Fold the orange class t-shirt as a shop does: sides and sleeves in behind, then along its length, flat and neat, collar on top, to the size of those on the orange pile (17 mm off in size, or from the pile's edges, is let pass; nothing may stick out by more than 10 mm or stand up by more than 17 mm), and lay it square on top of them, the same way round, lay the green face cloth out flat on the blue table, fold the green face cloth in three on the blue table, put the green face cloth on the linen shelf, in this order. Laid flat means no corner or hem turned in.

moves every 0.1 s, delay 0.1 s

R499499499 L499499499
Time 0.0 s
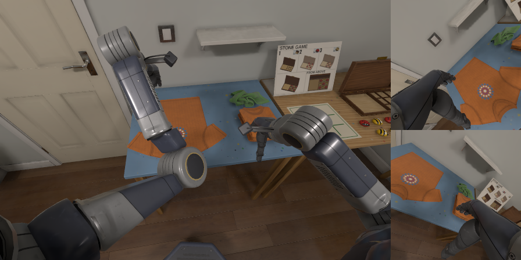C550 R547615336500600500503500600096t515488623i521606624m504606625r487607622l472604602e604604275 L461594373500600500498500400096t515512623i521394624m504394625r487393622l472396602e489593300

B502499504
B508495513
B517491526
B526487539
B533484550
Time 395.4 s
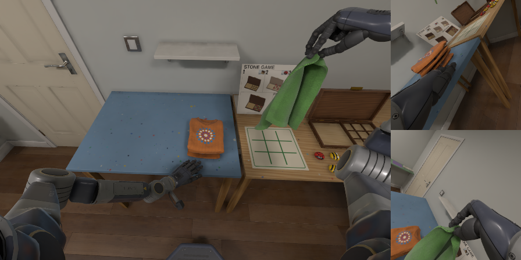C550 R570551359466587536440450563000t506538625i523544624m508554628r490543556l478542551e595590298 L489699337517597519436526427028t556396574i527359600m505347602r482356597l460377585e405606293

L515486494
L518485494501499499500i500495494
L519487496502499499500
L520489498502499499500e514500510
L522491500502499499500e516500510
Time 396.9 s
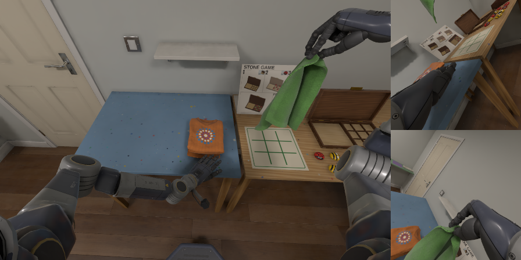C550 R570552359466587536440450563000t506538625i523544624m508554628r490543556l478542551e595590298 L511689339520595525440532426028t556396574i527360601m505347602r482356597l460377585e419607301

L501498504
L501498503
L500498504i500500499
L500498504i500500499
L500498503
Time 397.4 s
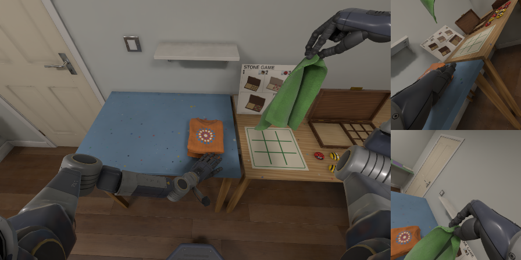C550 R570552359466587536440450563000t506538625i523544624m508554628r490543556l478542551e595590298 L511689342520595526440533427028t556396574i526360601m505347602r482356597l460377585e420606302

L500499503i500497496
L500499504500500499500
L501498504
L501498503
L500498503
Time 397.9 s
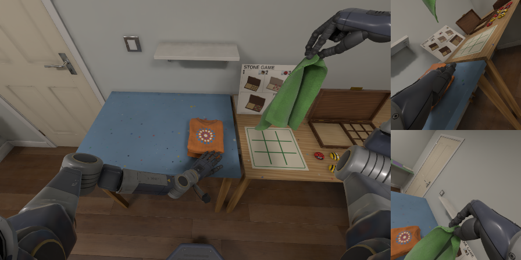C550 R570552359466587536440450563000t506538625i523544624m508554628r490543556l478542551e595590298 L512688344521594526441533427028t556396574i526360601m505347602r482356597l460377585e420606303

L500499502
hold
hold
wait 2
L496499493e498499501
L492499486e493499498
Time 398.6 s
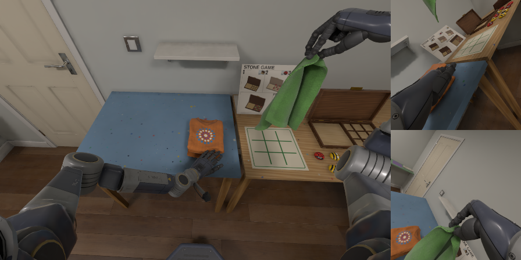C550 R570551359466587536440450563000t506538625i523544624m508554628r490543556l478542551e595590298 L512688344521594526441533427028t556396574i526360601m505347602r482356597l460377585e420605303

L487500483
L484501481
L481501482
L479502483500501501500
L477503485500502501500e482496491
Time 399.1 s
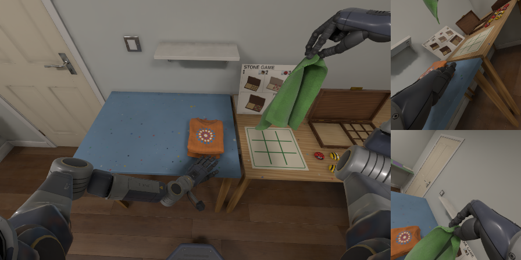C550 R570551359466587536440450563000t506538625i523544624m508554628r490543556l478542551e595590298 L504688335521594526441533427028t556396574i526359601m505347602r482356597l460377585e411606297

L476503487500503500500e480494491
L474504489499504500500
L473505490499505500500
L472505493500505500500e476499476
L474504495500505500500e477504469
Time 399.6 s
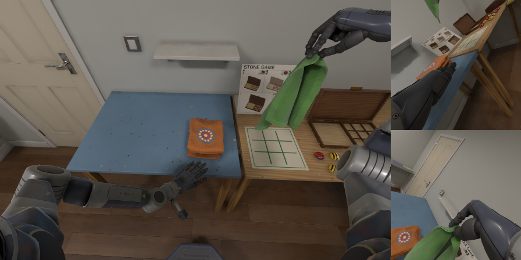C550 R570551359466587536440450563000t506538625i523544624m508554628r490543556l478542551e595590298 L491691329522594524435533431028t556396574i526359601m505347602r482356597l460377585e399604288

L478504496500504500500
L483503498500503500500e488505476
L491502499e494504485
L497500500
Li500501500
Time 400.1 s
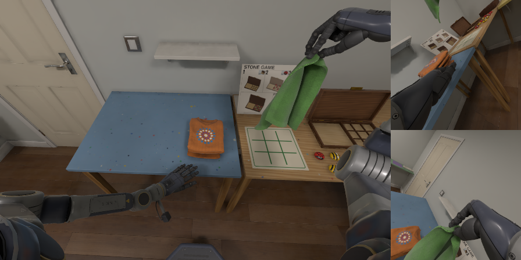C550 R570551359466587536440450563000t506538625i523544624m508554628r490543556l478542551e595590299 L482692328524594523431533435028t556396574i526359601m504347602r482356597l460377585e393606277

Li501497496
hold
hold
hold
Li500497496
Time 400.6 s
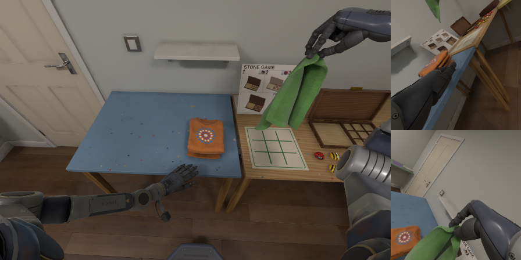C550 R570551359466587536440450563000t506538625i523544624m508554628r490543556l478542551e595590298 L482692328524594523432533435028t556396574i527359601m504347602r482356597l460377585e393606277

Li500501500
Li500497496
hold
hold
hold
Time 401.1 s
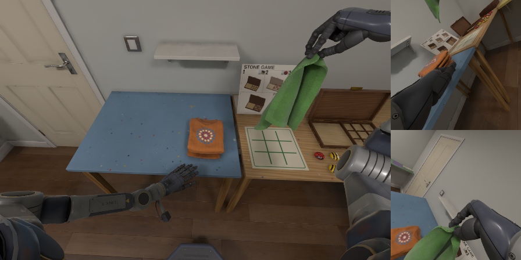C550 R570551359466587536440450563000t506538625i523544624m508554628r490543556l478542551e595590298 L482692328524594523432533435028t556396574i526360601m504347602r482356597l460377585e393606277

Li500501500
Li500497496
hold
hold
hold
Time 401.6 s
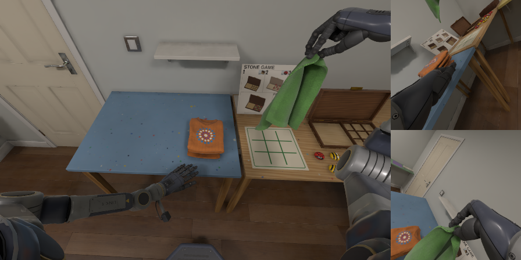C550 R570551359466587536440450563000t506538625i523544624m508554628r490543556l478542551e595590298 L482692328524594523432533435028t556396574i526360601m504347602r482356597l460377585e393606277

Li500501500
Li501497496
hold
hold
hold
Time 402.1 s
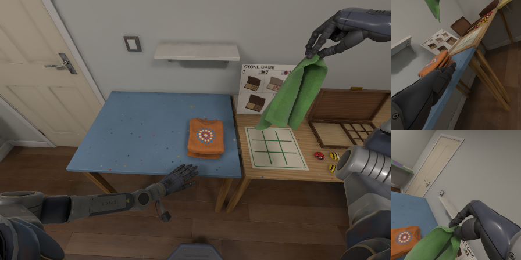C550 R570551359466587536440450563000t506538625i523544624m508554628r490543556l478542551e595590298 L482692328524594523432533435028t556396574i527359600m504347602r482356597l460377585e393606277

hold
Li500501500
hold
Lt511509505i499505505m500503503r500502503
Lt523534522i499514512m501512511r501526519l501510509
Lt513564540i498524517m501526519r505577517l507547519
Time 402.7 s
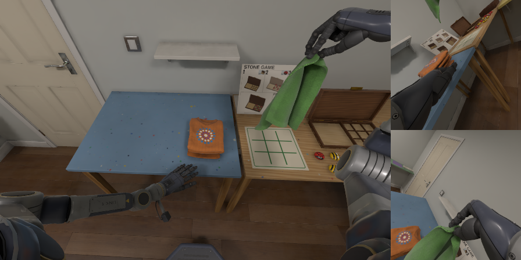C550 R570551359466587536440450563000t506538625i523544624m508554628r490543556l478542551e595590298 L482692328524594523432533435031t567405580i526367608m505350606r482361603l461379587e393606277

Lt478587546i498525515m502534519r507599480l516577498
Lt444583532m501529512r506574451l516570469
Lt449556512i499510504m501519505r503530452l507539458
Lt466529500m500512502l506510474
Lt487512497i500502501l504500492
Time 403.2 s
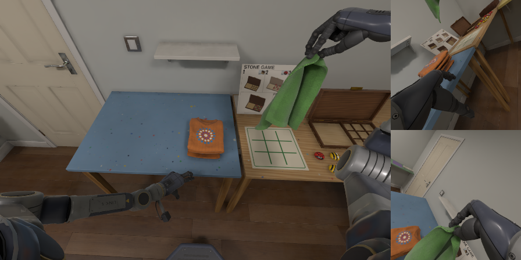C550 R570551359466587536440450563000t506538625i523544624m508554628r490543556l478542551e595590298 L482692328524594523432533435096t522507625i523394624m506390625r490460568l478462564e393606277

Lt493506498m500504500r500500498l501499496
hold
Ll501500498
L500497499499500499500t499488501i500506501m500507500
L501490499496500498500i500512501m500512500
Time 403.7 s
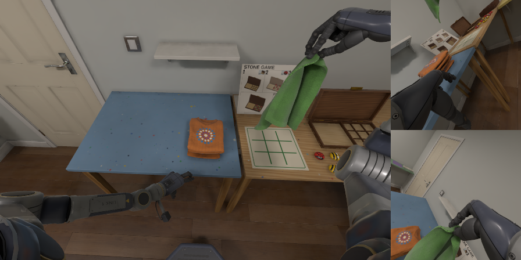C550 R570551359466587536440450563000t506538625i523544624m508554628r490543556l478542551e595590298 L482692328524594522432533435096t515511623i524396625m506395625r490460566l479461560e393606277

L503482501494499496500t500486501i500513501m500512500
L504476502491499494500i500511500m500512500
L506472502489499492500i500511500m500512500
L507470503489498492500i500511500m500512500
L508469504489498492500t499497498i500511500m500512500
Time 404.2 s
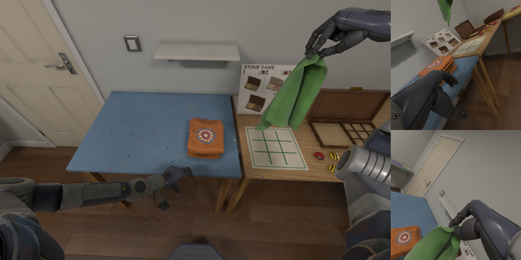C550 R570551359466587536440450563000t506538625i523544624m508554628r490543556l478542551e595590298 L485679329535594507437529428066t515496625i523416626m506415625r490460566l479461560e390596284

L509470505489499492500t500491499i500511500m500512500
L510471505489499492500t500489500i500511500m500511500
L510471505490498492500t500488500i500505500m500505500
L511471506490498491500t500488500i500504500m500504500
L511472506490499491500t500499500m500501500l500500499
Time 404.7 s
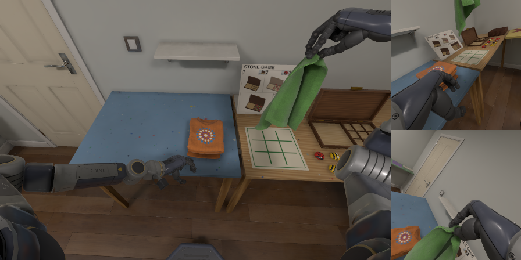C550 R570551359466587536440450563000t506538625i523544624m508554628r490543556l478542551e595590298 L491663331549586489443523421039t515482624i523428626m506428625r490460566l479461560e389586290

L511472507490499491500t500496499i500505499m500505499r500500499l500500498
L512472507490499491500t500496500i500501500m500501500r501500500l500500499
L513473507491498491500t500494499i500503499m500502499r500500499e503497505
L514473507491498491500t500500501i500499500m500498500r500500501l500500501e504499505
L514472508491499491500t500499500i500501500m500501500e505499506
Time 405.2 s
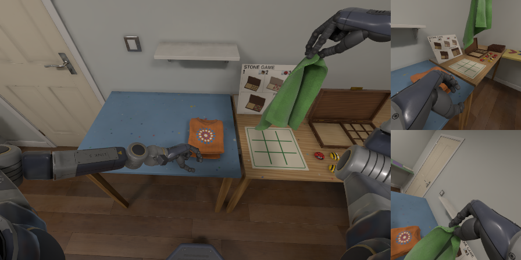C550 R570551359466587536440450563000t506538625i523544624m508554628r490543556l478542551e595590298 L499647335563574476449516416030t515477624i523432625m506431624r490460565l479461559e390583294

L515472510491499490500t500493499i500503500m500503500r500499499l500499499e506500507
L517472512490498490500t500498500i500499500m500499501r500499500l501500500e508502508
L519471513490498490500
L519472514491498490500r500500501
L520472515492498489500m500499500e514501513
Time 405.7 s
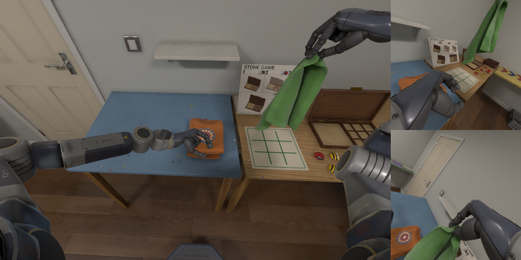C550 R570552359466587536440450563000t506538625i523544624m508554628r490543556l478542551e595590298 L509631342576555466454510412030t515475624i524431625m506430626r490459566l479461560e395583298

L522473515492498489500t500501500e516502514
L523474515492498490500e518502515
L523476514492498490500e519501515
L524477513493498490500e520504513
L525479512493498491500e521509511
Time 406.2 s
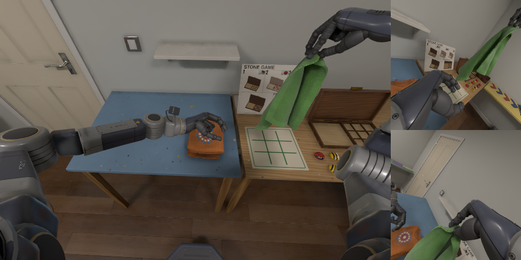C550 R570551359466587536440450563000t506538625i523544624m508554628r490543556l478542551e595590298 L522616351586534462458505409031t515476624i524430625m506430625r490459566l479461560e404583306

L526482511494498492500e522508511
L527483510495498492500e523504512
L529484509495498492500e526504512
L530486508495498493500e528507511
L530488507496498494500
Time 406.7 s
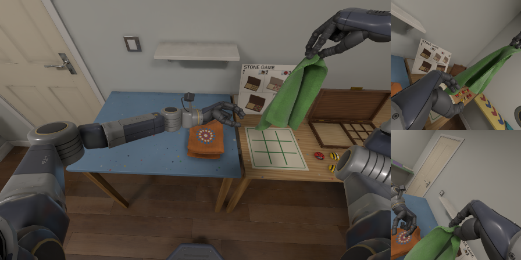C550 R570551359466587536440450563000t506538625i523544624m508554628r490543556l478542551e595590298 L539607357591517462461501408031t515476624i524430625m506430625r490459566l479461560e417586313

L527491505497499495500
L521493503497499496500
L514495502498499497500
L506497500
L500499499
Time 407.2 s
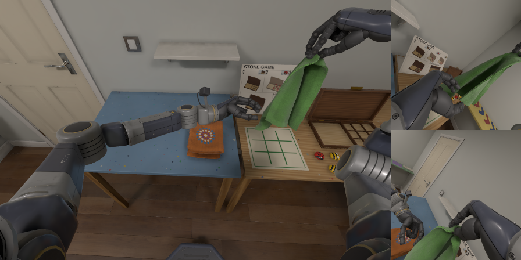C550 R570551359466587536440450563000t506538625i523544624m508554628r490543556l478542551e595590298 L549603360592509462462499407031t515476624i524430625m506430625r490459566l479461560e426588315

hold
hold
hold
hold
hold
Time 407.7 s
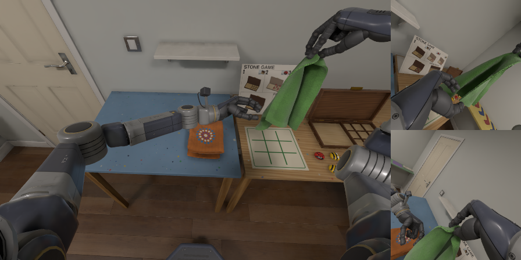C550 R570551359466587536440450563000t506538625i523544624m508554628r490543556l478542551e595590298 L549603360592509462462499407031t515476624i524430625m506430625r490459566l479461560e426588315

L498499498
hold
hold
hold
hold
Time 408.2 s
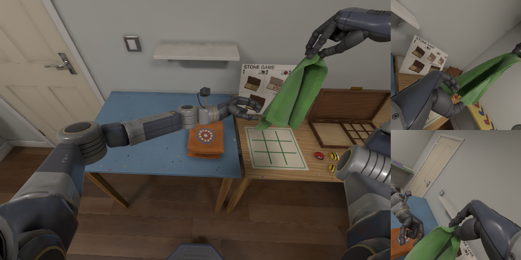C550 R570551359466587536440450563000t506538625i523544624m508554628r490543556l478542551e595590298 L549603360592509462462499407031t515476624i524430625m506430625r490459566l479461560e426588315

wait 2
L502499497t500496500i500503500m500504500
L506498495500501499500t500495500i500504500m500505500
L510498493500502499500
L513499492500503500500i500501500
L514499492501503500500t501493498i500503499m500504498r500500498l500500498
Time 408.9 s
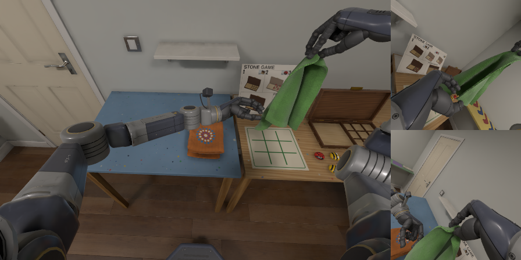C550 R570551359466587536440450563000t506538625i523544624m508554628r490543556l478542551e595590298 L553603358591508460460500408022t515472624i524434625m506435625r490459566l479461560e429588316

L513499492501502500500t500498500i500501500m500502500r500501500l500499500
L512498492500502500500t500493498i500503499m500504498r500500498l500499499
L511498493500502500500t501489497i499505499m500505498r500500497l500500497
L509499494500502500500t500503501i500500501m500498501r500500501l500500501
L506499495
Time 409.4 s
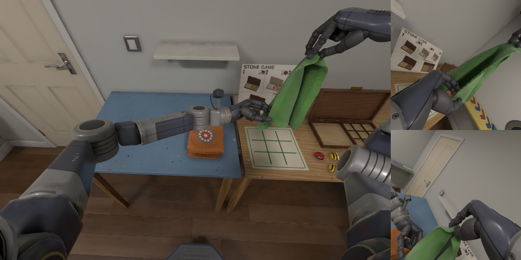C550 R570551359466587536440450563000t506538625i523544624m508554628r490543556l478542551e595590298 L560603354589509456456500410007t516462622i523439624m506440623r490460563l479461557e435588317

Lr500500502l500500502
Lr500500501
Li500499500
hold
hold
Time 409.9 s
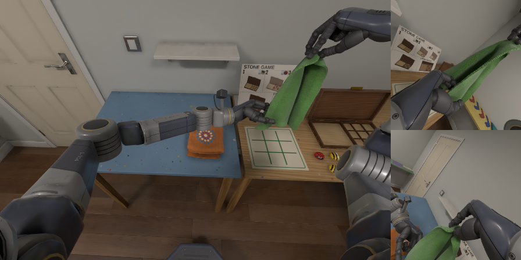C550 R570551359466587536440450563000t506538625i523544624m508554628r490543556l478542551e595590298 L561603353589509456456500410020t515471624i523436626m506436625r490460566l479461559e436588317

hold
hold
hold
hold
hold
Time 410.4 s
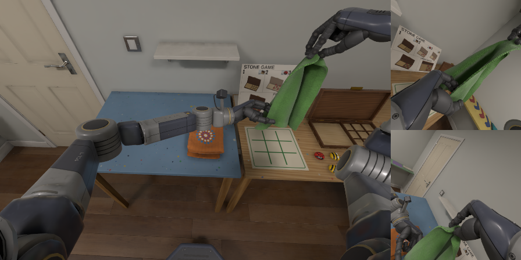C550 R570551359466587536440450563000t506538625i523544624m508554628r490543556l478542551e595590298 L561603353589509456456500410020t515471624i523435626m506436625r490460566l479461559e436588317

hold
hold
hold
Lt500495500i500506500m500505500
hold
Lt500495500i500506500m500506500
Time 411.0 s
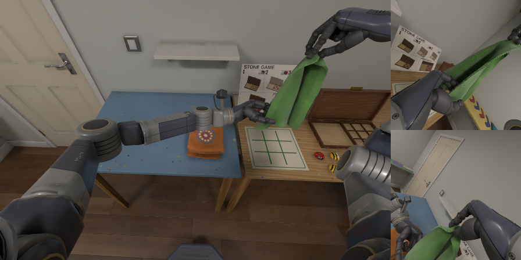C550 R570551359466587536440450563000t506538625i523544624m508554628r490543556l478542551e595590298 L561603353589509456456500410016t515469625i524438626m506438626r490460566l479461559e436588317

Lt500495500i500506500m500506500
Lt500496500i500506500m500506500
Lt499495500i500506500m500506500
Lt499495500i500507500m500506500
Lt500494500i500507499m500506500
